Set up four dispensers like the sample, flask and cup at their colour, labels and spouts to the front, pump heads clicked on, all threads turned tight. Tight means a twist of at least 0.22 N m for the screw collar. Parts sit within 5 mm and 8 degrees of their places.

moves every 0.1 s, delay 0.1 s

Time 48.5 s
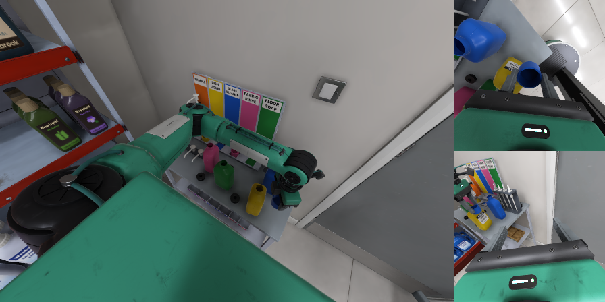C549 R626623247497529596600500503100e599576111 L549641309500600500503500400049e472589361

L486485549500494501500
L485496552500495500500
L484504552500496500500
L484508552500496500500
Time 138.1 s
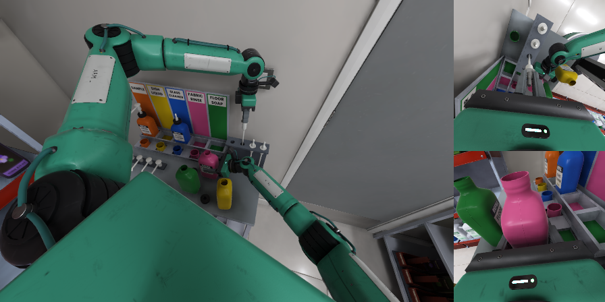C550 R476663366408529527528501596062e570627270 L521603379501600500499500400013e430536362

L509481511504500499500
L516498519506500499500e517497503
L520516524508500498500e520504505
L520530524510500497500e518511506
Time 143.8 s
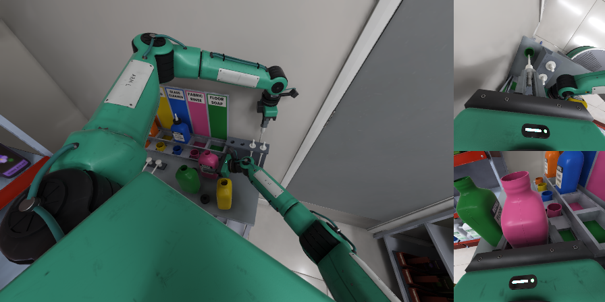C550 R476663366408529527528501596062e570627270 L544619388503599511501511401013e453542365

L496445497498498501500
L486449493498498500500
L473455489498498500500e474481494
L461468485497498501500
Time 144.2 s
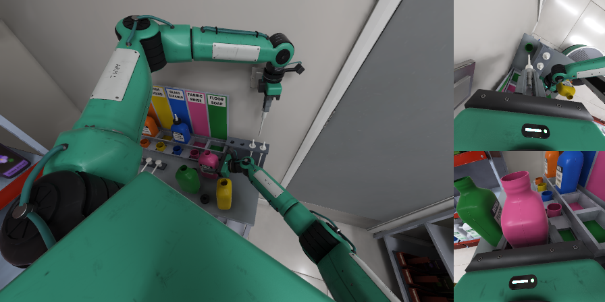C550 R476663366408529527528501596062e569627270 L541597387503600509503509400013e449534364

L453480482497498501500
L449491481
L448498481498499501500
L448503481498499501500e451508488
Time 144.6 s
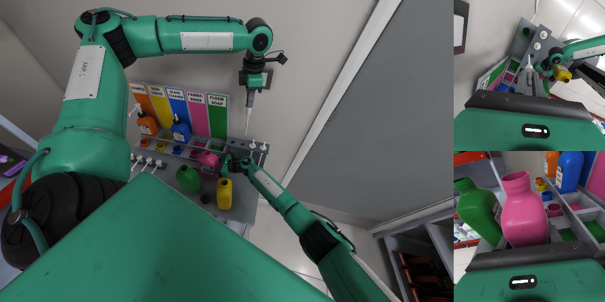C550 R476663366408529527528501596062e570627270 L521587379502600505505505400013e431530360

L448506480498498501500e451510485
L448507480498498500500e450513482
L448506480498499501500
L449505482498499501500
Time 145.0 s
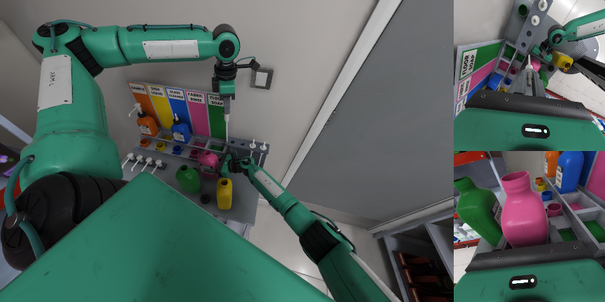C550 R476663366408529527528501596062e570627270 L499590372502600503507503400013e410535354

L453506483498499501500
L464505486498499500500
L475503489
L486501493
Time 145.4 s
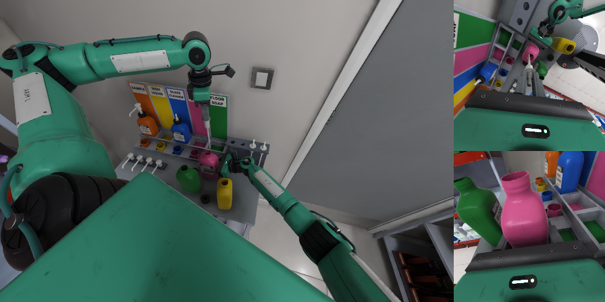C550 R477663366408530527528501596062e570627270 L483592366502600501509500400013e393542345

L494500496
hold
hold
hold
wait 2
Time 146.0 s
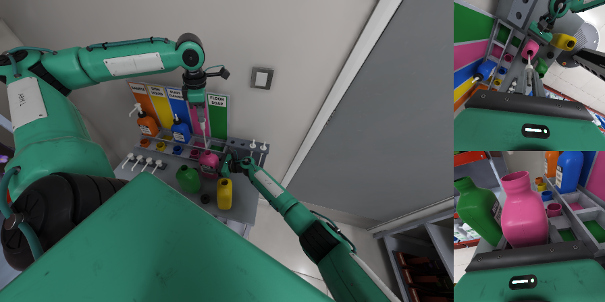C550 R477663366408529527528501596062e570627270 L479593365502600500509500400013e389544342

L502512497500500501500
L504527496499500501500
L504540497e503506504
L502545498e502508503
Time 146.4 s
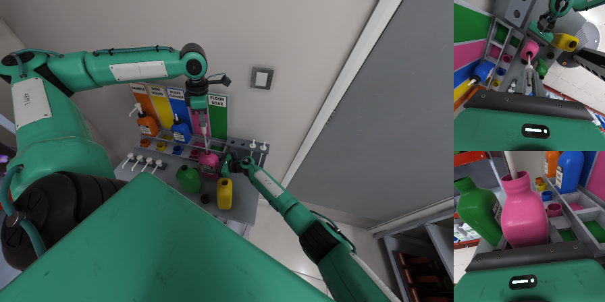C550 R476663366408529527528501596062e570627270 L480600364501600499509499400013e390545343

L500547498e502509503
L500547498
L500546498
L500545498
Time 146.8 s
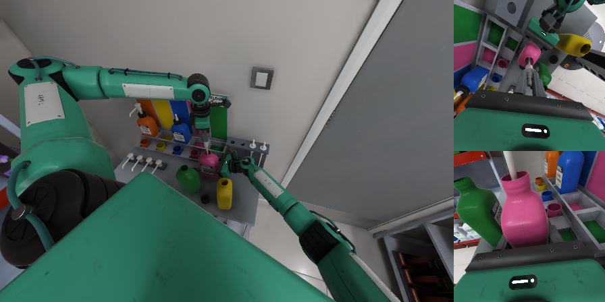C550 R476663366408529527528501596062e570627270 L480618364501600499509499400013e391549345

L500539498
L501531499
L500521499e505503504
L500514498e506500504
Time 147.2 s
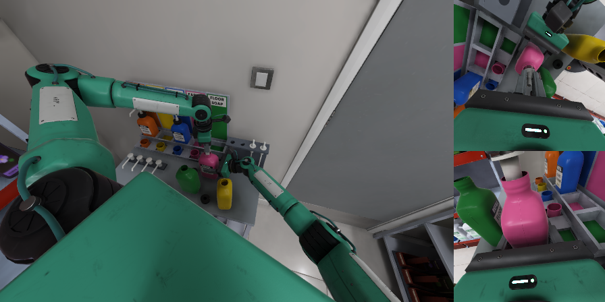C550 R476663366408529527528501596062e570627270 L480636364501600499509499400013e393553347

L501505498
L501501498
L500499499
hold
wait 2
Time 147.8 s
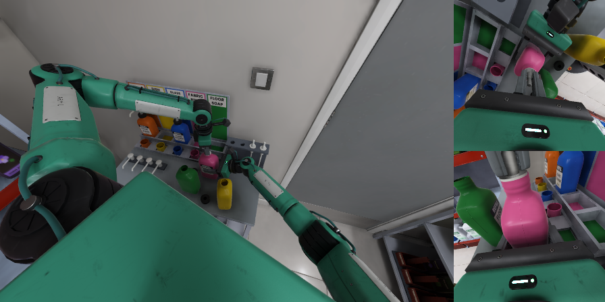C550 R476664366408529527528501596062e570627270 L480639364501600499509499400013e394554348

L500499499500500500523
hold
hold
hold
L501498498
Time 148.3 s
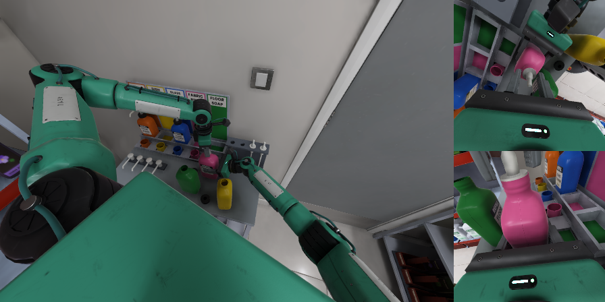C550 R476664366408529527528501596062e570627270 L480640364501600499509499400036e394554348

L501496498
L501488498
L500474499
L501468497501500500519
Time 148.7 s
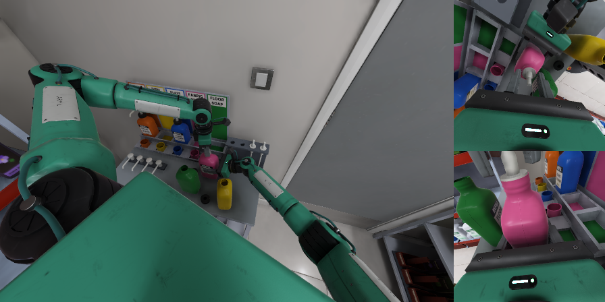C550 R476664366408529527528501596062e570627270 L480639364501600499509499400036e394553347

L504470495
L511483490500501500500
L521498483
L523513474500501501500e523498516
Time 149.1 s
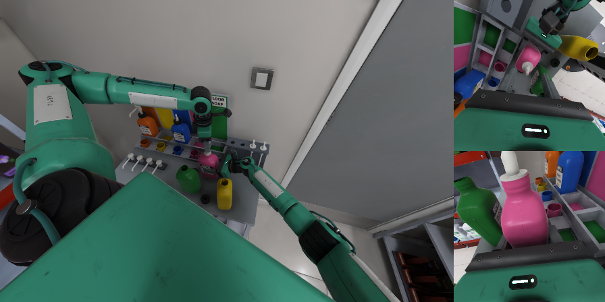C550 R477664366408529527528501596062e570627270 L482627363501600500508500400055e393551347

L518524466500502501500e523502515
L507529462500502500500e514507509
L493532459500502500500e502510503
L482533459500502500500
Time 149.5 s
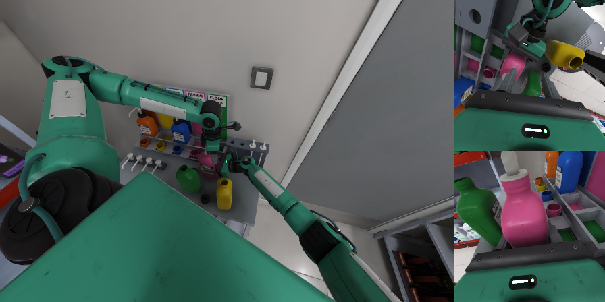C550 R476663366408529527528501596062e570627270 L489635350500600500506500400055e401551352

L477533461
L477535464500502500500
L480539469500502500500e489525493
L485543476500502500500e498524498
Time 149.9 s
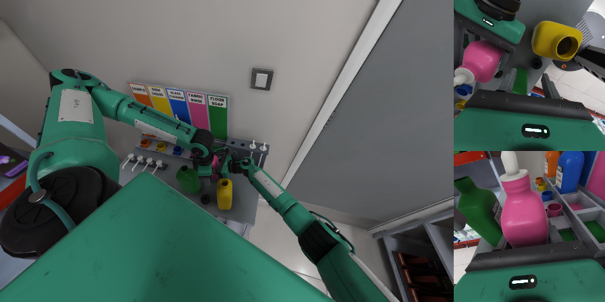C550 R476664366408529527528501596062e570627270 L481651335500600500504500400055e398559350

L489547483500502500500e503527500
L495542490e506524502
L498535495500501500500e509522502
L500521498
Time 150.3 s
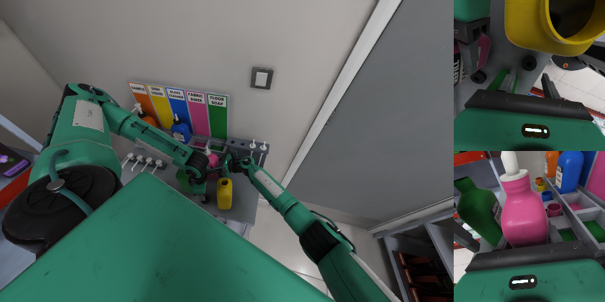C550 R476663366408530527528501596062e570627270 L476668327500600500501500400055e398569350

L500509499
hold
hold
hold
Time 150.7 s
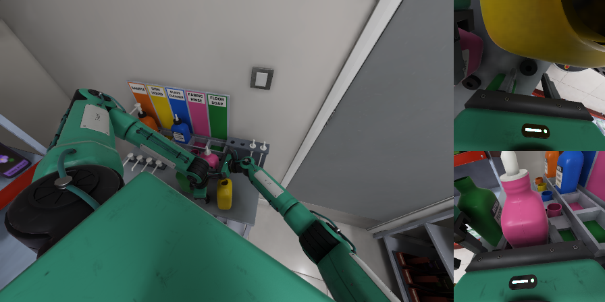C550 R476663366408529527528501596062e570627270 L476675327500600500500500400055e400572351

hold
hold
L501508499
L502518500500501500500
L502521500
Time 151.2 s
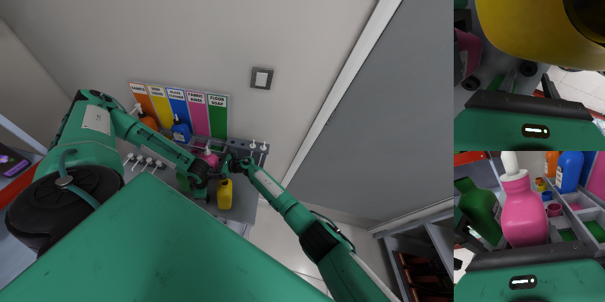C550 R476663366408529527528501596062e570627270 L476677328500600500500500400055e401573351

L501517500
L501512499
L500508499
L500504499
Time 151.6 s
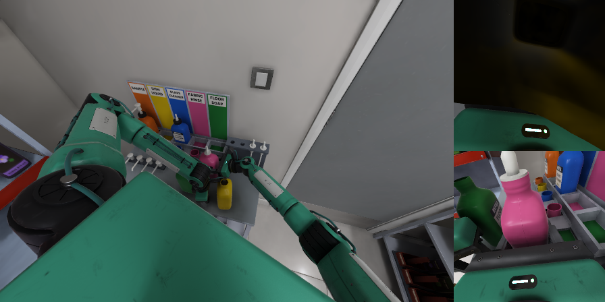C550 R476663366408529527528501596062e570627270 L476683328500600500499500400055e404577352

hold
hold
L501499498500500500485
hold
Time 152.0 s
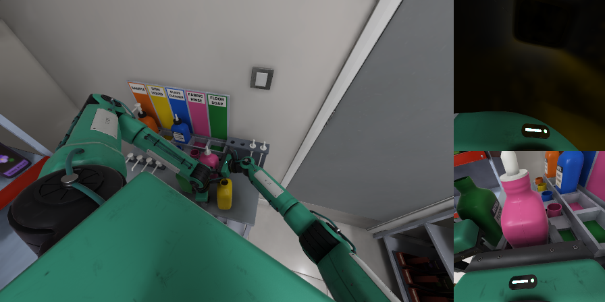C550 R476663366408529527528501596062e570627270 L476685328500600500500500400055e404577352

L500499499
hold
hold
L500497499
L500493499
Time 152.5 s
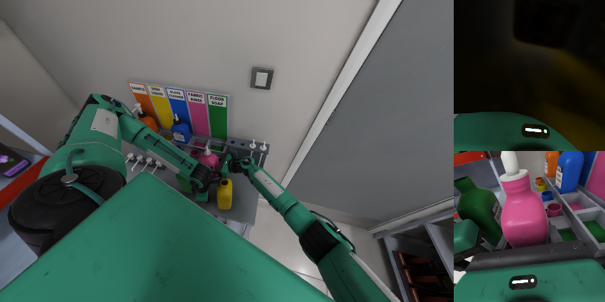C550 R476663366408529527528501596062e570627270 L476685328500600500500500400043e404577352

L501481498
L500467498e489483497
L500454499e483478494
L500448501500499500500e481477491
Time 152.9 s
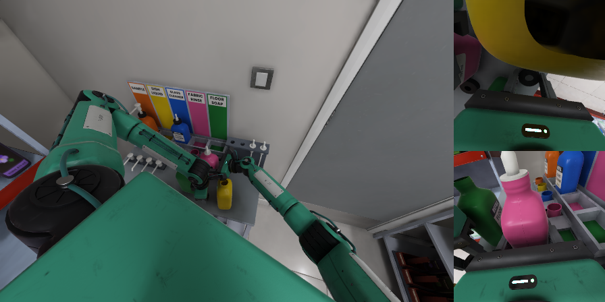C550 R476663366408529527528501596062e570627270 L476675328500600500500500400043e401574351

L501448504500497500500e482479490
L501451508500494500500e482479490
L501454514500488501500
L503454520500483501500
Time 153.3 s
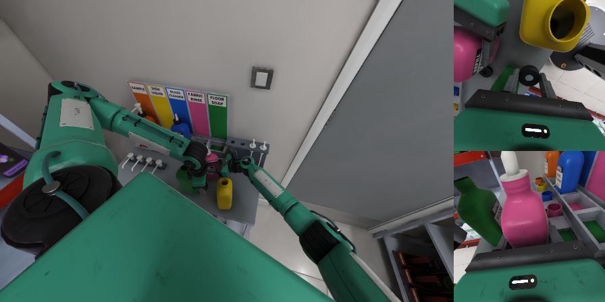C550 R476663366408529527528501596062e570627270 L476654331500600500506500400043e393564347

L503456526500481501500
L504458531500481500500
L504460536500481500500
L505463539500481500500
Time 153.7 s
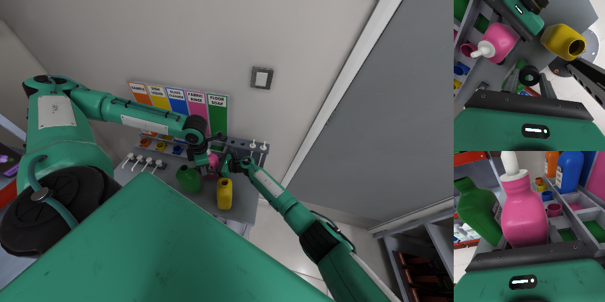C550 R476663366408529527528501596062e570627270 L477638341500600499529500404043e389559343

L505465541500481500500
L505469539501482500500
L504480532501483500500e507493505
L503494523501484500500e507493505
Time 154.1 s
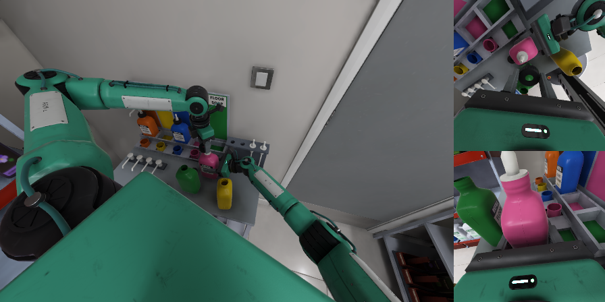C550 R476663366408529527528501596062e570627270 L479623359500600499556499417043e389556343

L502506512500487500500e507499505
L501511504500490500500
L500508500501494500500
L500504499
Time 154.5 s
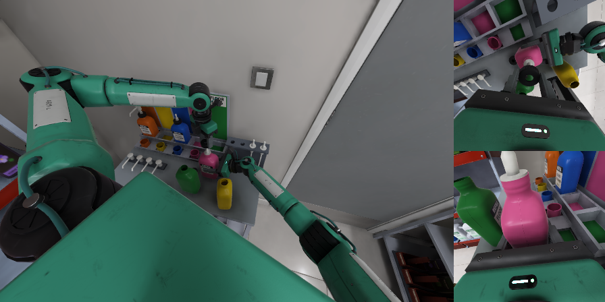C550 R476663366408529527528501596062e570627270 L480626364500600499570499428043e391555345

hold
hold
hold
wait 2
L500508498
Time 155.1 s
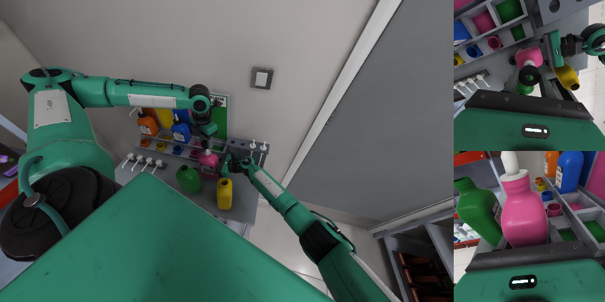C550 R476663366408529527528501596062e570627270 L480626364500600500570500429043e391555345

L501517498
L501520498
L500517498
L500514498
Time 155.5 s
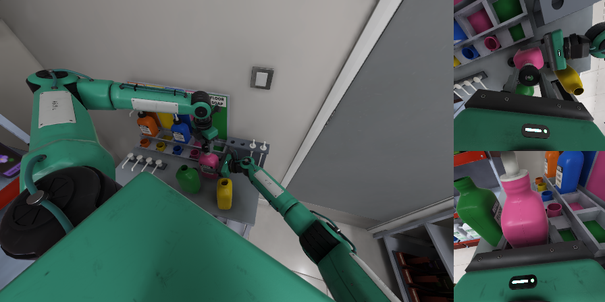C550 R476663366408529527528501596062e570627270 L480633364500600500570500429043e392556346

L500511498
L500510499
L500509499500503500500
L500505499500521500500
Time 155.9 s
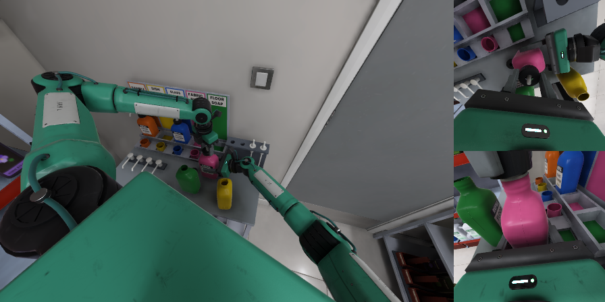C550 R476663366408529527528501596062e570627270 L480638364500600500570500429043e392558347

L500501498500542500500e503498503
L500500498500553500500
L501500498500554500500
L500500498500554501500
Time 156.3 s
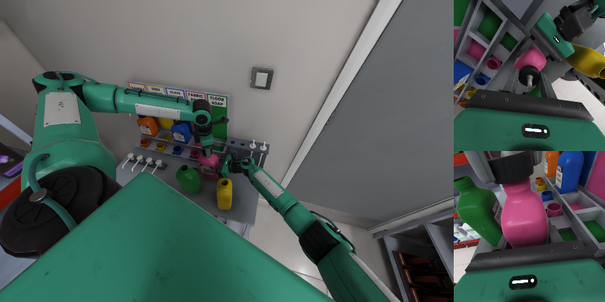C550 R477664366408529527528501596062e570627270 L480639364500600500529500404043e393558347

L500499499500555501500e502498503
L500499499500555500500
L501499498500554500500
Re498501501 L500499498501554500500e502498501
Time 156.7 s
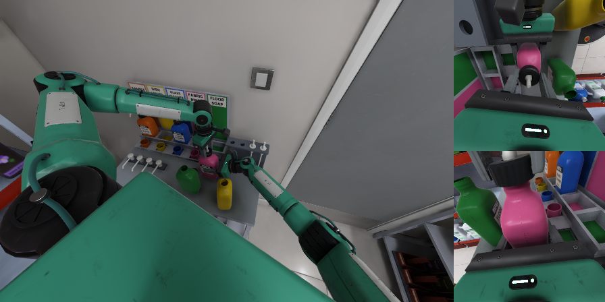C550 R476664366408529527528501596062e570627270 L480640364500600499444499417043e393558347

L500499499501554500500
L500498499500554500500
L500498499500554500500
L501499499500555500500e502498501
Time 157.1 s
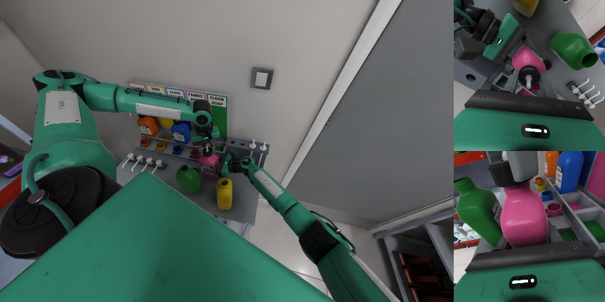C550 R476663366408529527528501596062e570627270 L480640364499600500402499480043e393557347

L501499499500552500510
L501499499501533500500
L500499499501513500500
hold
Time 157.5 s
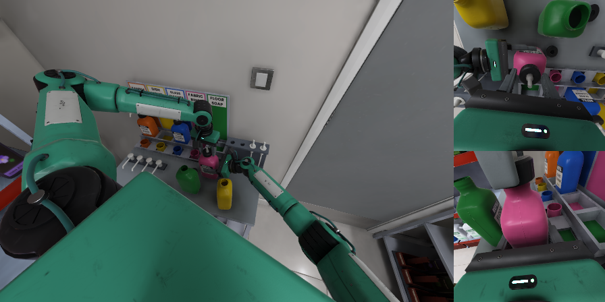C550 R476664366408529527528501596062e570627270 L480640364500600500407500537053e394557347

L500499499500496500500
L501499498500478500500
L501500498500458500500e502500501
L500500498500448500500
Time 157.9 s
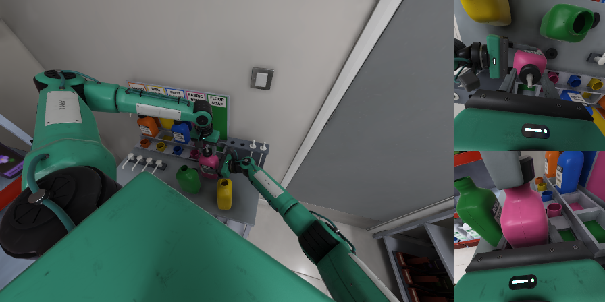C550 R476664366408529527528501596062e570627270 L480640364499600500402499519053e394557347

L500499499500446500500
Re497500501 L500499498500446500500e501501500
L500500499500446500500
L501500499500446500500
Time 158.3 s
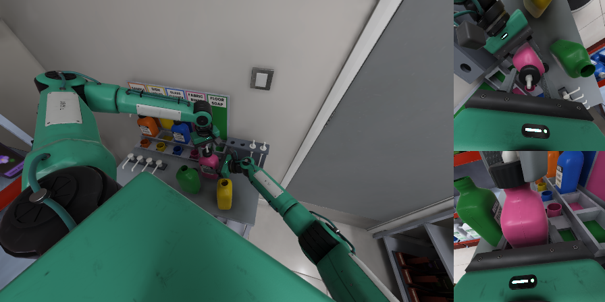C550 R476664366408529527528501596062e570627270 L480641364499600500412499453053e394558347

L501500498500446500500e500501501
L500499498500446500500
L500499499500446500500
L500500499500446500500
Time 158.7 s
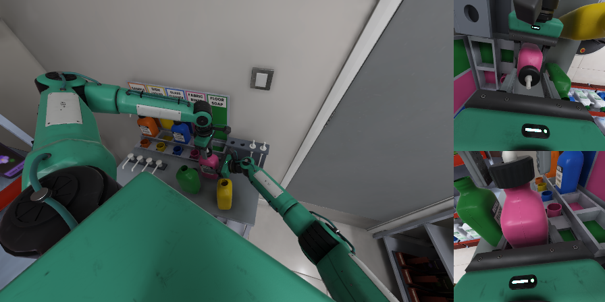C550 R476664366408529527528501596062e569627270 L480641364500600499470499405053e393558347

L501500499500446500500e501500502
L501499498500446500500
L501499498500446500500
L500499498500446500500
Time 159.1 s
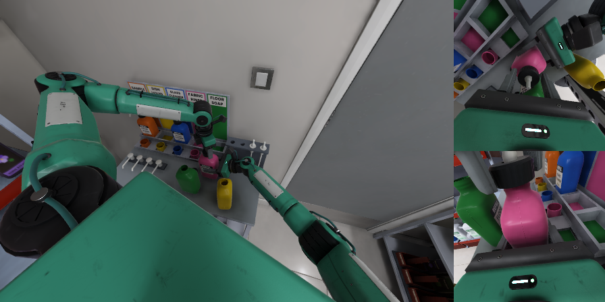C550 R476663366408529527528501596062e570627270 L480641364500600499554499416053e393558347

L500500499500446500500e501501501
L500500499500446500500
L501500499500446500500
L500500498500445500500e501500501
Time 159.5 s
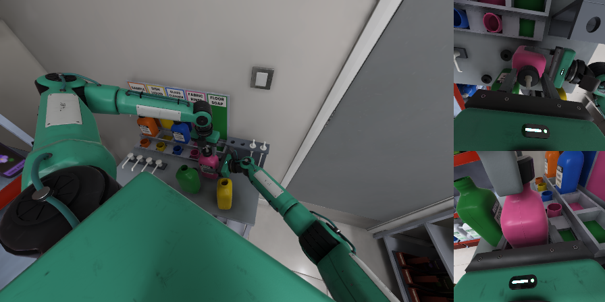C550 R476663366408529527528501596062e570627270 L480641364500600500598500478053e393559347

L500499498500446500500
L500499499500446500500
L500500499500449500500
L500499499500468500500
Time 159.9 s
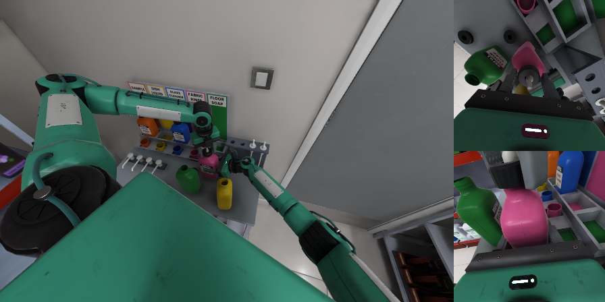C550 R476663366408529527528501596062e570627270 L480641364500600500589500545053e393560347

L500499498500487500500
hold
L501499498501500500486
hold
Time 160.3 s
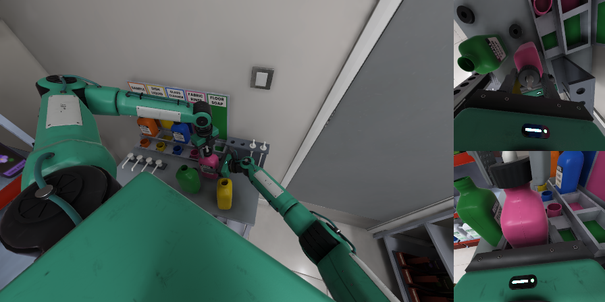C550 R476663366408529527528501596062e570627270 L480641364500600500573500569052e393560347

hold
hold
L500499499500504500500
L500499499500522500500e503497502
L500499499500541500500
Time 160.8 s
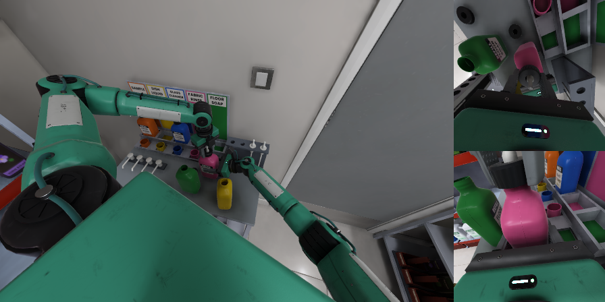C550 R477663366408529527528501596062e570627270 L480641364500600500573500568043e393560347

L501499499500552500500
L501499499500554500500
L501499499500554500500e501497502
L500499499500554500500
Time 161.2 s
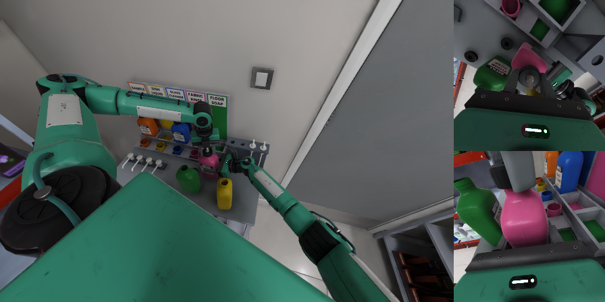C550 R477663366408529527528501596062e570627270 L480642364500600500599500517043e393560347

L501499499500555500500
L501499498500555500500
L501499498500554499500e501499501
L501499499500554499500
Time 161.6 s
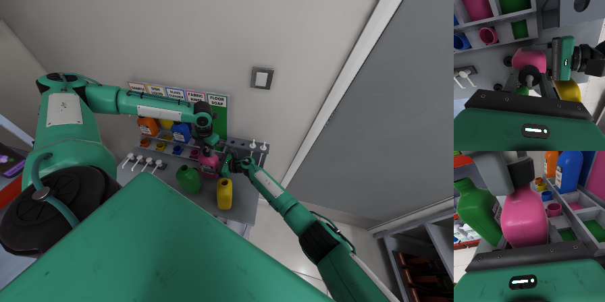C550 R477663366408529527528501596062e570627270 L480642364499600499576500435043e393559347

L501499499500554500500
L501499498500555500500e501498502
L501499498500555500500
L501499498500554500500
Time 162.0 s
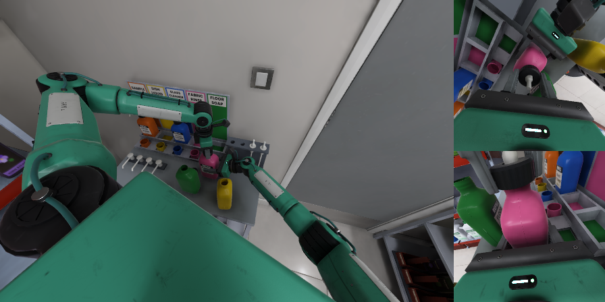C550 R477663366408529527528501596062e570627270 L480642364499600500508500400043e394558347

L501499498500554500500e501499502
L501499498500554499500
L501499498499554500500
L501499498499555500500e502498502
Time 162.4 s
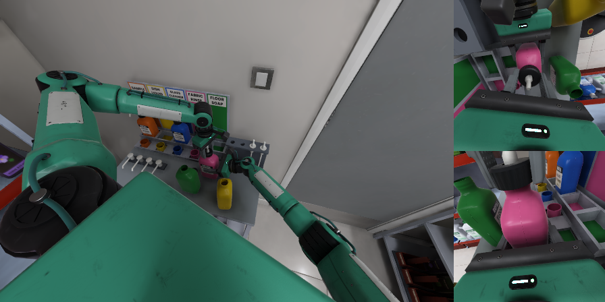C550 R477663366408529527528501596062e570627270 L480642364499600500436500423043e394558347

L501499498500555500500
L500499498500554500500
Re497499502 L500499498500554500500e501498501
L500499498500551500500
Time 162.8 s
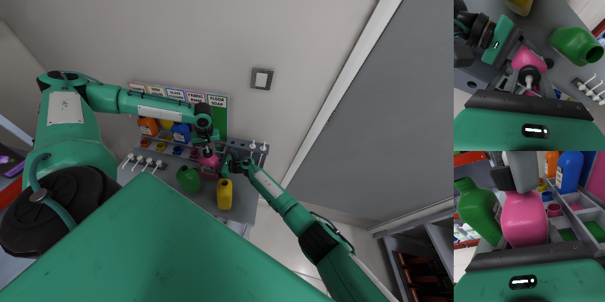C550 R476664366408529527528501596062e569628270 L480643364499600500400499490043e394558348

L501499498500533500500
L501499498500513500500
hold
hold
